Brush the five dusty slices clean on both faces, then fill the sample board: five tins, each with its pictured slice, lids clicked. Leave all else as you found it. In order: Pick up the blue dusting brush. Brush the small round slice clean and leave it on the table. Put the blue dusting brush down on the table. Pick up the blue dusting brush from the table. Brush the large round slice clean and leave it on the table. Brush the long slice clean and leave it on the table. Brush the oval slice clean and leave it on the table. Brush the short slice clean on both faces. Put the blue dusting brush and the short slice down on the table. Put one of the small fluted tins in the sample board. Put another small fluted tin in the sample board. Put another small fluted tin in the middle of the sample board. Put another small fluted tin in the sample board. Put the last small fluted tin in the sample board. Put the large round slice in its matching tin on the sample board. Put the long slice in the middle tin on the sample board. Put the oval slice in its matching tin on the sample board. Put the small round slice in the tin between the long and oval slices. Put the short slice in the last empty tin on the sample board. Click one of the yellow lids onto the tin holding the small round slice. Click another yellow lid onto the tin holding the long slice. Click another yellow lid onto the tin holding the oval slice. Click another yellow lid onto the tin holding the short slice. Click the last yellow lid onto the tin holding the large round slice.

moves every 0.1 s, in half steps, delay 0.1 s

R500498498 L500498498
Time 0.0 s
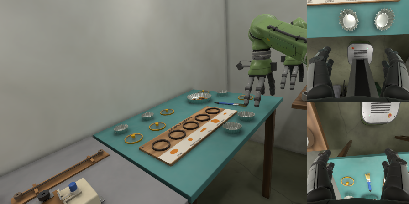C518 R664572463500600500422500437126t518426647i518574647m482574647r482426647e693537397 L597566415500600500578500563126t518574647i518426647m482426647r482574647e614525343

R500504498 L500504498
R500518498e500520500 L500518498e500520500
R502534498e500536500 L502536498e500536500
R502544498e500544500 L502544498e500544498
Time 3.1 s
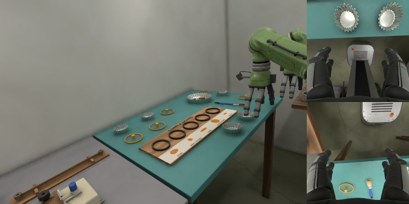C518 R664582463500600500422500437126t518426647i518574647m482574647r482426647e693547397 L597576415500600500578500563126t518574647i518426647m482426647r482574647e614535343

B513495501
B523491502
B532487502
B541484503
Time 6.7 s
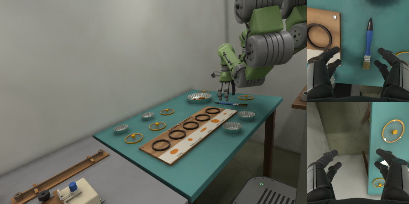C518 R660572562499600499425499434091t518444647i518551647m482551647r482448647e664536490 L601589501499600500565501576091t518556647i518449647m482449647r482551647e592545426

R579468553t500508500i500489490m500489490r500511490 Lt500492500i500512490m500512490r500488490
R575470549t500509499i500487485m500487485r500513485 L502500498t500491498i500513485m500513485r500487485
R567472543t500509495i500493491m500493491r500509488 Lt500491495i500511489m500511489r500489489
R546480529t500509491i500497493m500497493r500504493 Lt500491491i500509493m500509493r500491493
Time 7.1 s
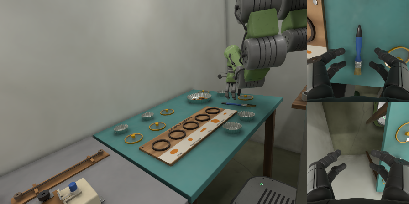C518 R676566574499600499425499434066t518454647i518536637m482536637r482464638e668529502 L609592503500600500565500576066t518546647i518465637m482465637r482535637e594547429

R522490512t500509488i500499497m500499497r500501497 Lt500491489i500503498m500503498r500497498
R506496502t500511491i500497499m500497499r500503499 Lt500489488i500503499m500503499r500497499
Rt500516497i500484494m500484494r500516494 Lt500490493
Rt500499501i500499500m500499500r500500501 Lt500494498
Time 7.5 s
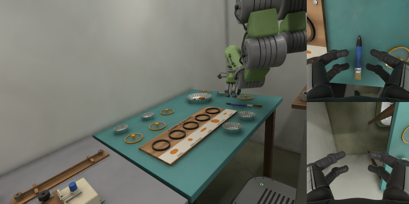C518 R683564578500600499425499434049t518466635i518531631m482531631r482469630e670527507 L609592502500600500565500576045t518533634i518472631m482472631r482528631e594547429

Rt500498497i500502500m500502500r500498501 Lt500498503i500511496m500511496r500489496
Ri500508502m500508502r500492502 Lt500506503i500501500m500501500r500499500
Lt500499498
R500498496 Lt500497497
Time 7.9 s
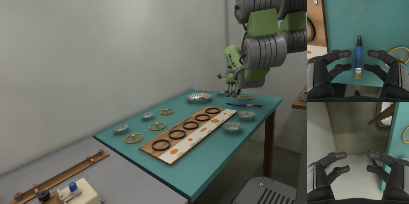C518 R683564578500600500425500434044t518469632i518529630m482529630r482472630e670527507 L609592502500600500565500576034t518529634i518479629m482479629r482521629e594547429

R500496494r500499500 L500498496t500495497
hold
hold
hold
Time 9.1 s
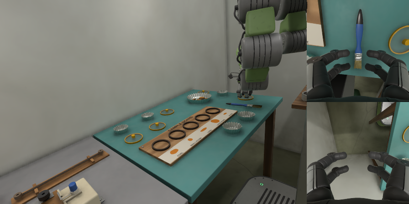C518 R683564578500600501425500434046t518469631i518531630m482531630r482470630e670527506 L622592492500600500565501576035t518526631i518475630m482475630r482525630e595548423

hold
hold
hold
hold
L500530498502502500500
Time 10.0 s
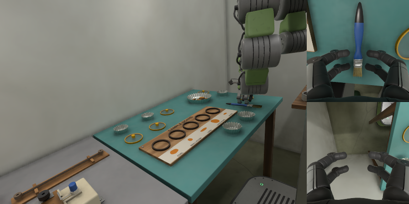C518 R683564578500600501425500434046t518469631i518531630m482531630r482470630e670527506 L622602492500600500566500575035t518526631i518475630m482475630r482525630e594552422

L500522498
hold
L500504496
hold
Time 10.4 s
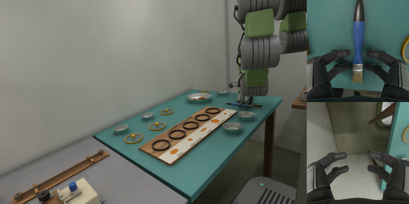C518 R683564578500600501425500434046t518469631i518531630m482531630r482470630e670527506 L622606493500600500566500575035t518526631i518475630m482475630r482525630e594554421

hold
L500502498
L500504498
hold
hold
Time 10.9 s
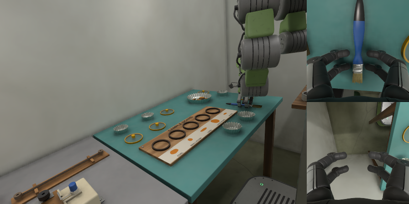C518 R683564578500600501425500434046t518469631i518531630m482531630r482470630e670527506 L622607492500600500566500575035t518526631i518474630m482474630r482525630e594554421

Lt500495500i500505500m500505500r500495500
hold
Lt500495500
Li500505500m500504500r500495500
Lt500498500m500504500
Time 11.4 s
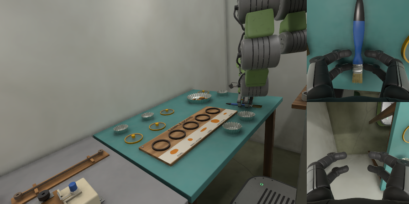C518 R683564578500600501425500434046t518469631i518531630m482531630r482470630e670527506 L622607493500600500566500575026t518521630i518479630m482479630r482521630e594554421

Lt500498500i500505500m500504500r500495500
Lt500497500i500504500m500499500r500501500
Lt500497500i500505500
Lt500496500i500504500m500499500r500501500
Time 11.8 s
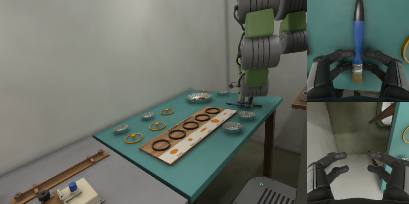C518 R683564578500600501425500434046t518469631i518531630m482531630r482470630e670527506 L622607492500600500566500575018t518518630i518484630m482480630r482519630e594554421

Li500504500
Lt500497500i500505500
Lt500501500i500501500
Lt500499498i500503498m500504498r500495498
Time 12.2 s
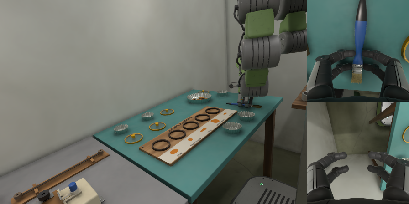C518 R683564578500600501425500434046t518469631i518531630m482531630r482470630e670527506 L622607492500600500566500575011t518515631i518488631m482479630r482520630e594554421

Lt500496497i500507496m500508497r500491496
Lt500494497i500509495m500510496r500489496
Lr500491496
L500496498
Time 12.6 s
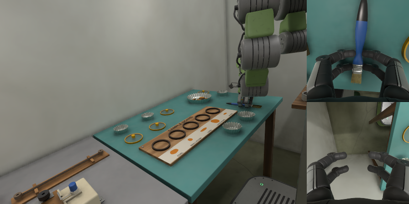C518 R683564578500600501425500434046t518469631i518531630m482531630r482470630e670527506 L622607492500600500566500575011t518515630i518488630m482481629r482518630e594554421

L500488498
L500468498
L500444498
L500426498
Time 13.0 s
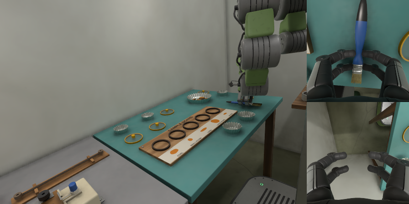C518 R683564578500600501425500434046t518469631i518531630m482531630r482470630e670527506 L622603492500600500566500575011t518515630i518488630m482481629r482518630e594553421

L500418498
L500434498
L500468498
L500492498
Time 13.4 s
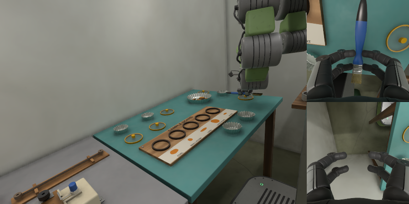C518 R683564578500600501425500434046t518469631i518531630m482531630r482470630e670527506 L622588492500600501566499575011t518515630i518488630m482481629r482518630e595547423

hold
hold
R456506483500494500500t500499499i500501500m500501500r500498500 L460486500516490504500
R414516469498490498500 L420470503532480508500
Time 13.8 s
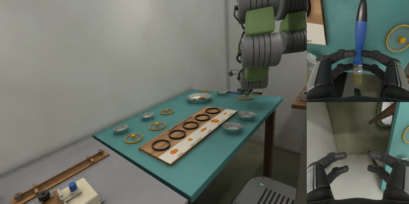C518 R682564578500600501425500434046t518469631i518531630m482531630r482470630e670527506 L622588493500600501565499576011t518515630i518488630m482481629r482518630e595547423

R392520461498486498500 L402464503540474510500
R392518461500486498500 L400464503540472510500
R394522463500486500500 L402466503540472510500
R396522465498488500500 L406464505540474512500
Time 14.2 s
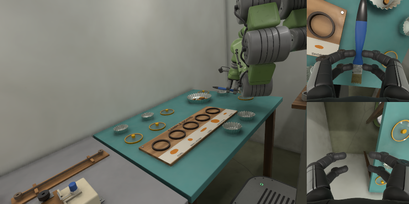C518 R660568571502600500432501427047t518468630i518531630m482531630r482468630e664531499 L601581494491596527551481584011t518515630i518488630m482481629r482518630e590550410

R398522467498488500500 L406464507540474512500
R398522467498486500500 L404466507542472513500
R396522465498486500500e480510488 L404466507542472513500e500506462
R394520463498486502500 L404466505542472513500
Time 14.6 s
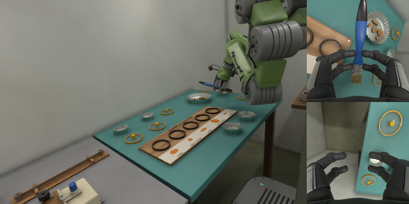C518 R639573564503600499439501421047t518468630i518531630m482531630r482468630e659535495 L581574497476583550537460584011t518515630i518488630m482481629r482518630e588553397

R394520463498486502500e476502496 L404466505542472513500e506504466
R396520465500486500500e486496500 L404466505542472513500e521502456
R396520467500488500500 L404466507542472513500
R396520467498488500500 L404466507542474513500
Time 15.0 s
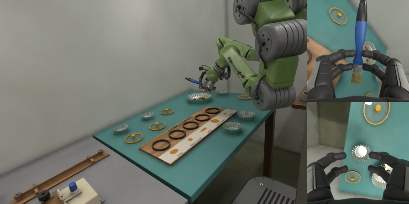C518 R617578556504600499447501415047t518468630i518531630m482531630r482468630e654535494 L560566498459564565525440576011t518515630i518488630m482481629r482518630e591555388

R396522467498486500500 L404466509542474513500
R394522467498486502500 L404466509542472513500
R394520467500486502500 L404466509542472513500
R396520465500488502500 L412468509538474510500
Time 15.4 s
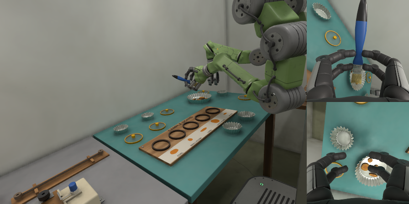C518 R594583549505600498456500410047t518468630i518531630m482531630r482468630e645537497 L540559501442541570517422560011t518515630i518488630m482481629r482518630e597557386

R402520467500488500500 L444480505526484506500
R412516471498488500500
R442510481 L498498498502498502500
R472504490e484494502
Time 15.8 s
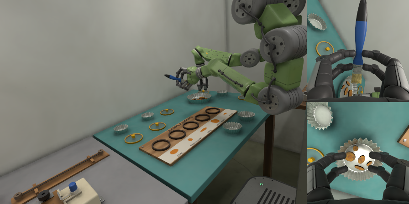C518 R575587543507600497464500407047t518468630i518531630m482531630r482468630e633538499 L530555502434528570515414549011t518515630i518488630m482481629r482518630e599559389

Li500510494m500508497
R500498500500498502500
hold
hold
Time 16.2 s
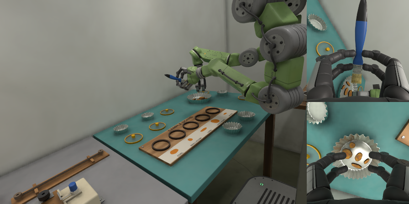C518 R573587542506600498464500407047t518468630i518531630m482531630r482468630e631537500 L530555502433528569515414549011t518515630i518488630m482481630r482518630e599558389

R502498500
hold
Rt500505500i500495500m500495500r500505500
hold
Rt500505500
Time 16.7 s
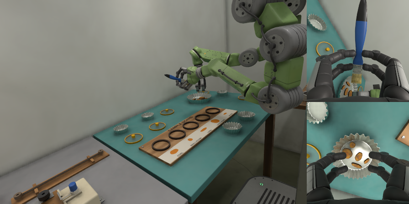C518 R573587542506600498465500406046t518469630i518531630m482531630r482468630e631537500 L530555502433528569515414549011t518515630i518488630m482481630r482518630e599558389

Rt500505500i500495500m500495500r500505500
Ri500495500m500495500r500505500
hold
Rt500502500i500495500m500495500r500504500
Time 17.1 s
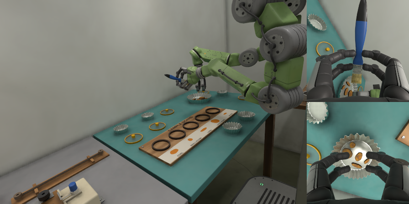C518 R573587542506600498465500407033t518476630i518524630m482524630r482475630e631537500 L530555502433528569515414549011t518515630i518488630m482481630r482518630e599558389

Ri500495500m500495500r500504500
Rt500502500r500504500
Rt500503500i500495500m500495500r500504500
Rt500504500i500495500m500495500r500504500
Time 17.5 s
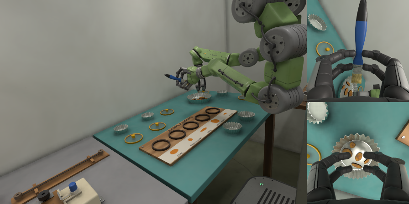C518 R573587542506600498465500407025t518478630i518519630m482519630r482479630e631537500 L530555502433528569515414549011t518515630i518488630m482481630r482518630e599558389

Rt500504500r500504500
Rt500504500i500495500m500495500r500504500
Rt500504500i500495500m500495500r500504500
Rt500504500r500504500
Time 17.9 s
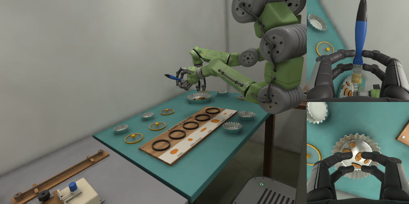C518 R573587542506600498465500407016t518482630i518514630m482514630r482484630e631537500 L530555502433528569515414549011t518515630i518488630m482481630r482518630e599558389

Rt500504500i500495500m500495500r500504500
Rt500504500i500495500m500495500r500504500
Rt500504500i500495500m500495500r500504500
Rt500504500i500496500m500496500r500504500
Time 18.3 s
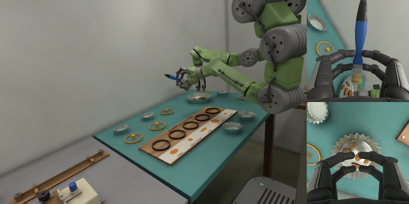C518 R573587542506600498465500407005t518487630i518508630m482508630r482488630e631537500 L530555502433528569515414549011t518515630i518488630m482481630r482518630e599558389

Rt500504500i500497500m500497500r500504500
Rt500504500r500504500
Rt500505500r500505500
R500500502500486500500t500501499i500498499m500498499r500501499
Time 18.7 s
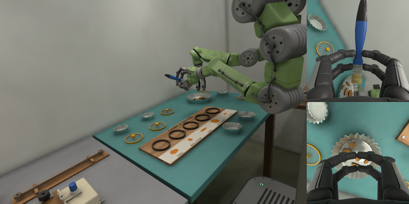C518 R573587542506600498465500407000t518492631i518505631m482506631r482492631e631537500 L530555502433528569515414549011t518515630i518488630m482481630r482518630e599558389

R498502508500460500500t500502499i500495498m500495498r500504498
R498502514502440500500t500502498
R496504516502432498500
R496504516502432498500
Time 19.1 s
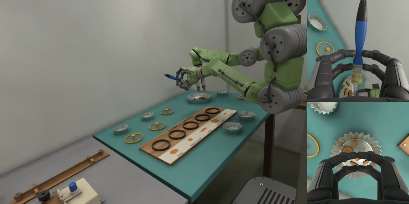C518 R572588544507600499488500401000t518492631i518505631m482505631r482493631e630536500 L530555502433528569515414549011t518515630i518488630m482481630r482518630e599558389

R496502516500432498500
R498502514500432498500
R498504514502430500500t500502499i500497498
R498504514502432500500m500497498r500503498
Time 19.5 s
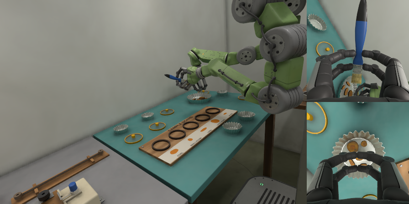C518 R571589548508600503537500407000t518492631i518505631m482505631r482492631e629534501 L530555502433528569515414549011t518515630i518488630m482481630r482518630e599558389

R498504514502432498500
R498510514502438498500
R498522512500448500500
R500540508500466500500t500501499
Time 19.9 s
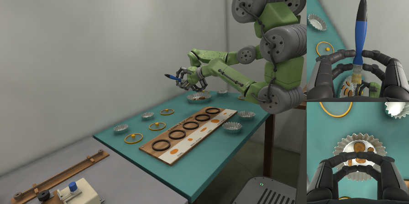C518 R570590551506600508576500435000t518492631i518505631m482505631r482492631e629533501 L530555502433528569515414549011t518515630i518488630m482481630r482518630e599558389

R502560502500484500500t500501498m500497498
R502560500
R500542498i500498498
R500520498
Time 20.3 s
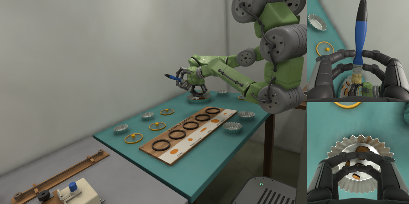C518 R570601552506600508586499448000t518492630i518504631m482505631r482492631e629537502 L530555502433528569515414549011t518515630i518488630m482481630r482518630e599558389

R502506498m500498498r500502498
hold
hold
hold
